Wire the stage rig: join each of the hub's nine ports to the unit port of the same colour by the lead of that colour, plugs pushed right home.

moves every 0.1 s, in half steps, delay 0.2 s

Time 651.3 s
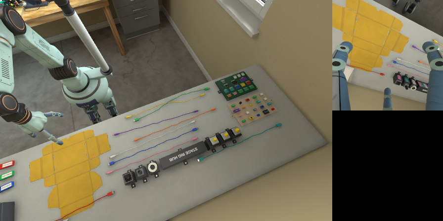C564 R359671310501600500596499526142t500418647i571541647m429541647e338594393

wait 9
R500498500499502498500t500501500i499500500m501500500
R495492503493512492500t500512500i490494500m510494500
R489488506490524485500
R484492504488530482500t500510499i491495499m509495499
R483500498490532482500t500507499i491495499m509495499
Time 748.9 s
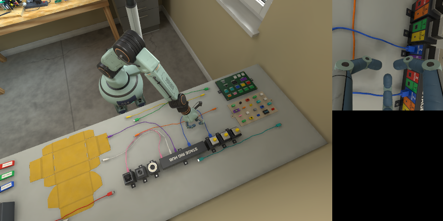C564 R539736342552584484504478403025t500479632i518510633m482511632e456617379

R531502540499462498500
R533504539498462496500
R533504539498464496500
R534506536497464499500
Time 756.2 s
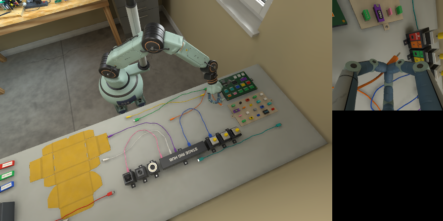C564 R572730371533582452451471418000t500491633i505503630m493506634e480630404

R527538424500526500500t500517486i483490484m522485477
R525532434499524498500t500518485i482490482m523485475
R522526445497520499500
R517520456497514499500t500516487i484491485m521485478
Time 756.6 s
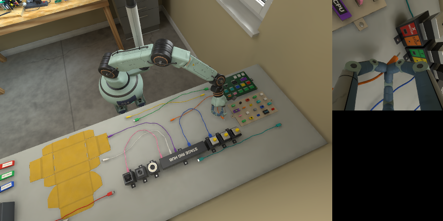C564 R577741354521582447435471430000t500491633i505503630m493506634e489647397

R510510476500506500500t500514489i486492488m518487482
R503502494500502500500t500513490i487493489m517487483
hold
hold
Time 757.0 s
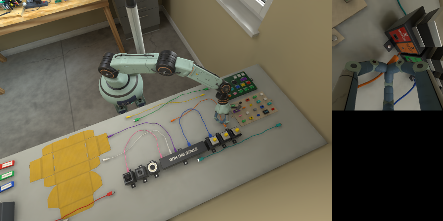C564 R581745345515582445427471437000t500491633i505503630m494506634e493660394

R502506492497498499500
R502512483497496499500
R501508486498496501500
R504502491
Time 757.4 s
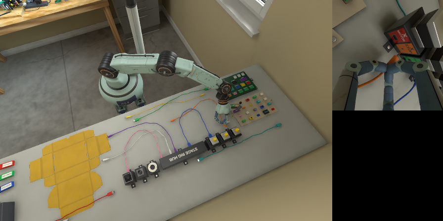C564 R581745344515581444427471438000t500491633i505503630m494506634e493660394

R505500493
R502500492
R504498491
R504500491
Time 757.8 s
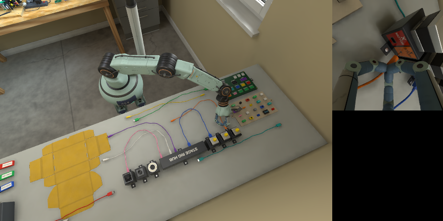C564 R581747341516581444429470437000t500491633i505503630m494506634e493662393

hold
Rt500515488i485492487m519486480
Rt500517487i483491485m521485478
Rt500518485i482490482m523484475
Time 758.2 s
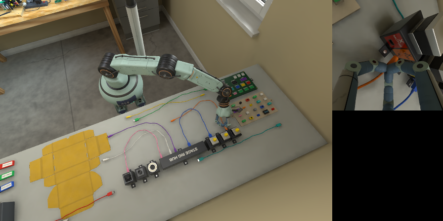C564 R582747340516581444429470437000t500491633i505503630m493506634e493664393

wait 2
R502500492
R506500485
R507500483
R505500484
R506498478
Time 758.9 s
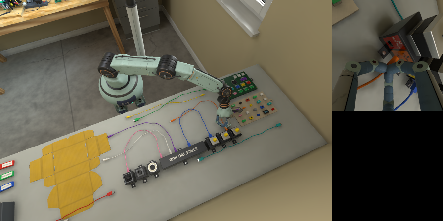C564 R583747339516581444429470436000t500491633i505503630m493506634e493665392

R505500477i482490483
R505502479
hold
hold
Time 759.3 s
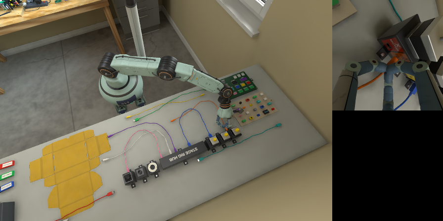C564 R583746338516581444429470437000t500491633i505503630m493506634e494667392

R501502493
R500502496
R497502499
R496502502
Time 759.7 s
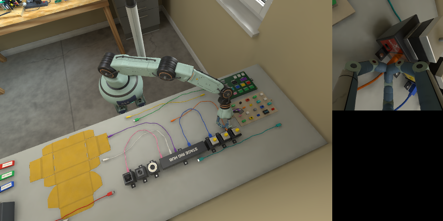C564 R583746338516581444429470437000t500491633i505503630m493506635e494666392

hold
Rt500515488i486492487m520486480
Rt500514490i487493490m518487483
Ri487493489
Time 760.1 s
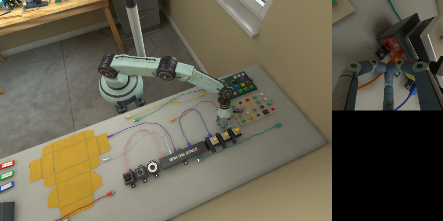C564 R583747338516581444429470437000t500491633i505503630m494507635e493666392

hold
R500500500
Rt500508493i492496494m511490488
Rt500500497i501501499m501496494
Rt500495499i507504502m494500498
Rt500495499i507505502m494501498
R500500500t500495501m494501500
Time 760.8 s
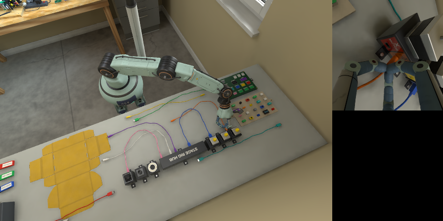C564 R583747338516581444429470437001t500490633i506503630m493506633e493666392

Rt500498500i504503502m497501500
hold
hold
hold
hold
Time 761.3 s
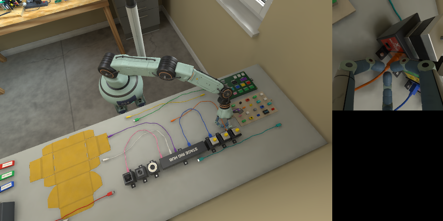C564 R583747338516581444429470437013t500485632i512507632m487507632e493666392

hold
R493488504515498494500t500494500i507503500m495503500
R486476508528496489500i508504500
R478472510533496486500i505503500
R473478513535498485500
R469480515534500483500i499500500
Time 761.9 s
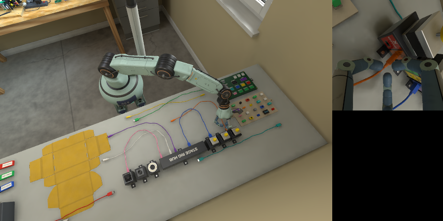C564 R582744339520585452429479433022t500481632i517509632m484509632e491659389

R467482514532502480500
R464484513531506478500
R459488513530508479500
R456490515527512478500
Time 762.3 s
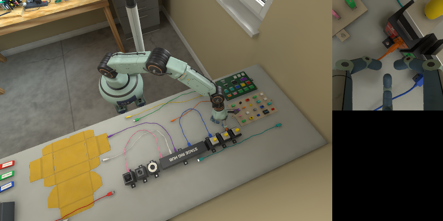C564 R575740343534591476428509432026t500479632i518511632m482510632e480640383

R454490516521516477500
R452490517517522477500
R449492519515526478500
R444496519508528482500
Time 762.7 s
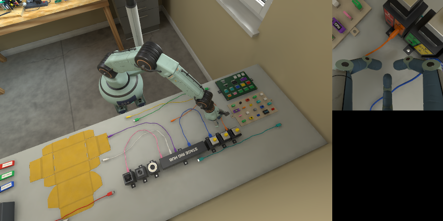C564 R567738346546588487425531441025t500479632i518510632m482510632e472632381

R446496518503530485500
R459496518500524491500
R467500511496518497500
R472502506496518500500
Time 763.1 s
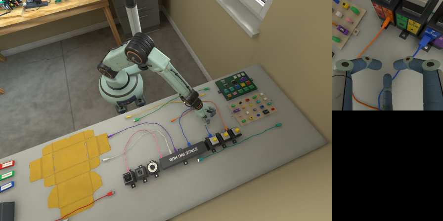C564 R556736350556581482421545460025t500479632i518510632m482510632e465622383

R473502508494518501500
R467502514492520502500
R456500515489526504500
R452500517484530509500
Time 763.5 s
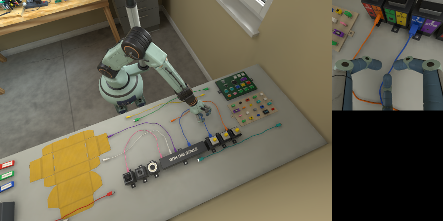C564 R549736352554579472417546469025t500479632i518510632m482510632e463619386

R452502517483530514500
R454502516484530516500
R456504515486528519500
R459504513489528522500
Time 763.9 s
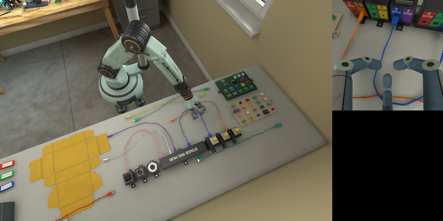C564 R539736355542578454409539483025t500479632i518510632m482510632e463616392

R463504511490528524500
R465504510492528523500
R466504509496530523500
R468506508501530522500
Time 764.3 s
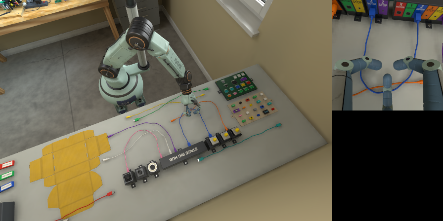C564 R529736357519578440403523500025t500479632i518510632m482510632e466617398

R468506508504530523500
R469506506505530522500
R472506504507530521500
R474508503511530519500
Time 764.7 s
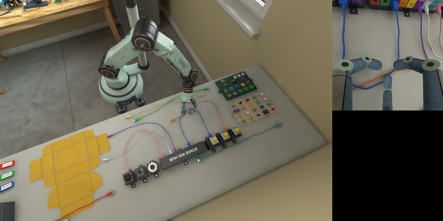C564 R521738359492579439403507521025t500479632i518510632m482510632e471621400

R474508503512530518500
R476508502514528517500
R477508499516528516500
R480512497519528514500
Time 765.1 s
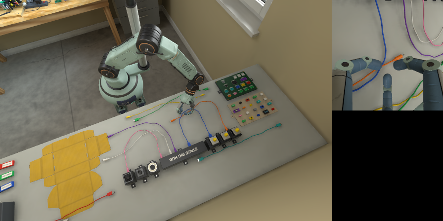C564 R514739361468580449410490542025t500479632i518510632m482510632e475626397

R482514496521528514500
R486510496515520510500
R494504497506510503500
hold
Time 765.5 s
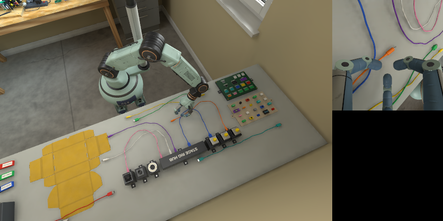C564 R509742361450581469422474557025t500479632i518510632m482510632e478632392

hold
R490518490498498501500
R479534482
R478540480500498500500
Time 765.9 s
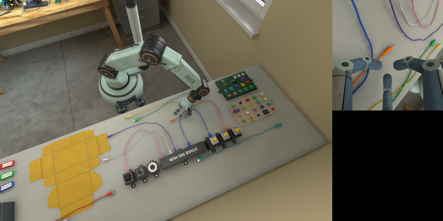C564 R508742361448581474425471560025t500479632i518510632m482510632e478633390

R483538486500498500500
R486534492
R490526494
R494514497
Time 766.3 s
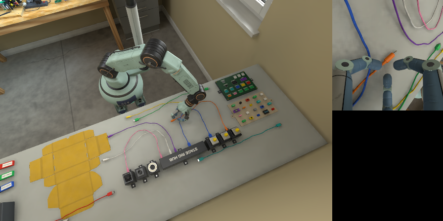C564 R504750357447581473425471559025t500479632i518510632m482510632e479636387

hold
Rt500500501
hold
Rt500504501i496497500m504498500
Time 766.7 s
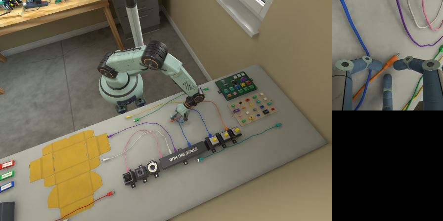C564 R503753356448581473424471559025t500480632i518510632m482510632e480637387

R499506498
R498508496t500504500i496497500m504498500
Rt500504500i496498500m504497500
R497508499t500504500i496498500
Ri496498500m503497500
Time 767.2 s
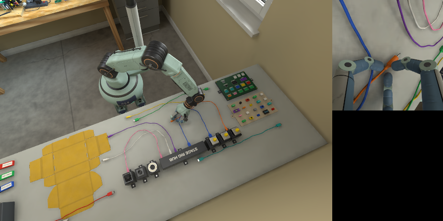C564 R503753356448581472424472559017t500484632i514508632m486509632e480637386

R496508502t500504500i496498500m503497500
Rt500504500i496498500m503497500
Rt500499500i496498500m503497500
Ri496497500m503497501
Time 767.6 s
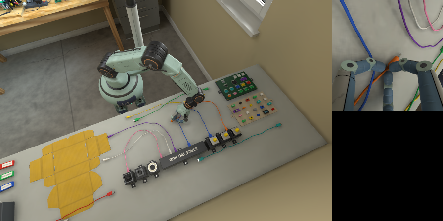C564 R503754355448581472424472559008t500486632i510506633m490507632e480638386

Ri496497500m499500500
Ri496498500
R498504501i495498500
R496496502
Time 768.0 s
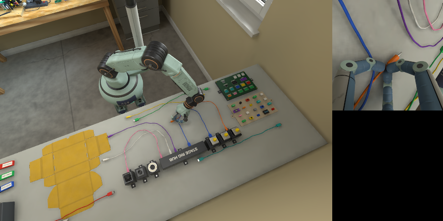C564 R503754355448581472424472559004t500486632i506502632m492504633e480638386

R496484502t500503499i496499498m504498498
R498470501t500510495i490495490m513493491
R500462500t500515490i483491482m520489483
R500474500t500504501i497500500m504498500
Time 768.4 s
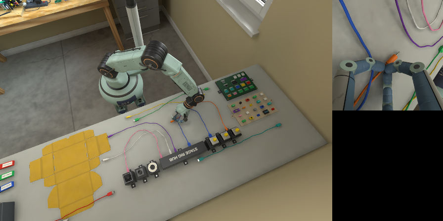C564 R502752356448581473425471559002t500486632i503501633m490505633e479637386

Rt500503502i497500501m503499501
Rm504498501
Rt500506499i500501498m504498499
Ri500501498
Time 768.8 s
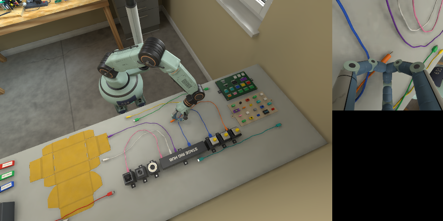C564 R502747356448581473425471559000t500490634i504501635m492504634e477633387

R500498500t500501499i503502498m500500498
Rt500492499i509504498m494504498
R500498500t500488499i512506498m490506498
R504494503t500490499
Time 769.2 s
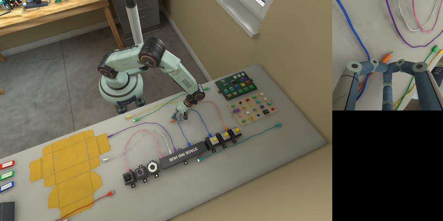C564 R502747356448581473425471559001t500491634i507504634m492504634e477633387

R518482515
R531472527t500498500
R534480529
R531492527
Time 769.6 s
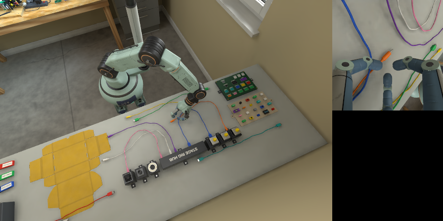C564 R505744358448581473424471559024t500480632i517510632m483510633e477633388

R518498515
hold
hold
R496504497t500499500m499500500
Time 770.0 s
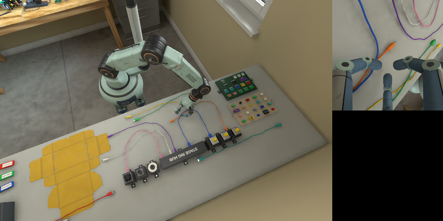C564 R510742362448581473425471559025t500479633i518510632m483510633e479634391

R476514481500496500500
R454524466500492500500
R449530462502490499500
R457534467502492499500
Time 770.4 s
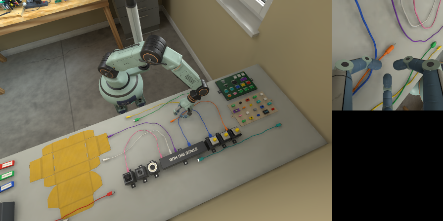C564 R506744360448581472423471557026t500479633i518510632m482510633e478633391

R470536478500494500500
R482534487
R490520494500498500500
hold
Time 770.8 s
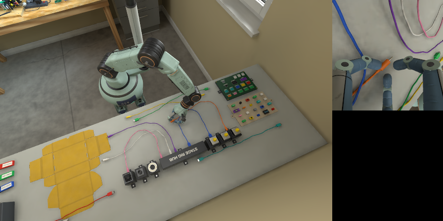C564 R498752353450581469420471553026t500479633i518510632m482510633e476633386

hold
hold
Rt500506500i496498500m505498500
hold
Ri496498500m505498500
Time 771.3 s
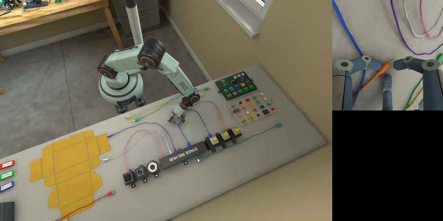C564 R498753353451581469420471552026t500478632i518510632m482510633e476634385

Rt500500499i496498500m505497499
Ri496498500m505497499
Rt500499500i496498500m504497500
Ri496497500m504497500
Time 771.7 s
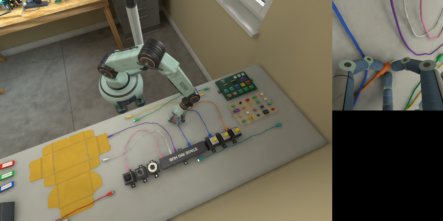C564 R498753353451581469420471552016t500482633i513508632m487508633e476634385

Ri496497500m504498500
Ri496497500m504498500
Ri496498500m499500500
Ri495498500m499500500
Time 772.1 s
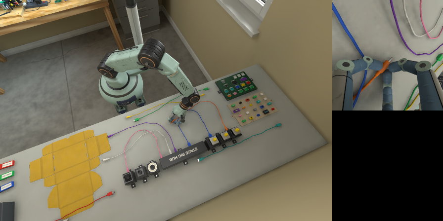C564 R497753353451581469420471553010t500481633i509505633m492505633e476634385

Ri495498500
Rt500503499i498499498m503498498
Rt500506498i496497496m507497496
Rm507497496
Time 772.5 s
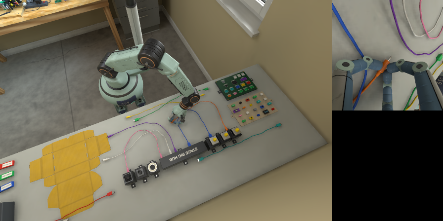C564 R497753353450581469420471553008t500480633i506504634m491504633e476634385

Rt500506497i495497496m507496496
Rt500507496i494497495m507495495
Ri493497495
hold
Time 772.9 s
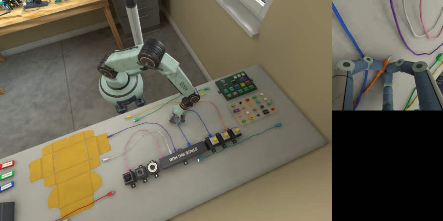C564 R498753353450581469420471553006t500481633i506502632m494505633e476634385

R495498498
R485492493
R474490487i493498496
R467494482t500505497i494499497m505495496
